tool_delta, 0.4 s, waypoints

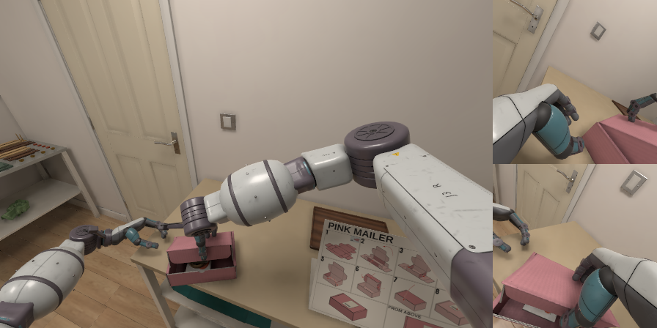R -141 611 459, 1 100 -9, 3 9 100, 75, tips 23 7 154, 30 98 154, 5 107 154. L -360 684 532, 88 42 -22, -23 -1 -97, 37, tips 21 -29 153, 30 -87 154, 6 -86 154. Base. Camera 1542, 0 52 85, 100 0 0

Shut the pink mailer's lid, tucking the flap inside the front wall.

R499499508497501500490t499496500i501500500m500497500 L500499500500500500499t500500500i500500500m500500500 B500500500
